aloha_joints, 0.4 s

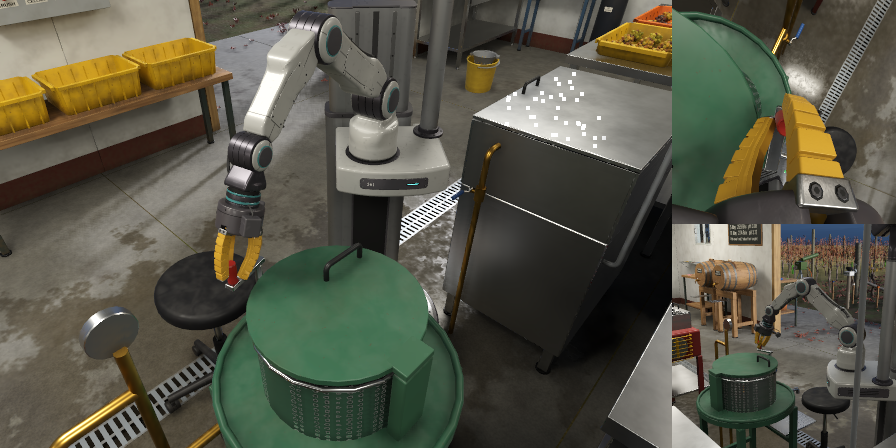R joints 32 46 85 24 -31, 557 -313 973, 35 -22 -91, -6 -98 21, 23. Torso joints 539. Camera 1230 -108 1598, -80 0 -60, 1 100 -1
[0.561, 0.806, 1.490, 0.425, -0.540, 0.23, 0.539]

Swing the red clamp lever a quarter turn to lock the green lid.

[0.477, 0.759, 1.592, 0.368, -0.526, 0.16, 0.539]
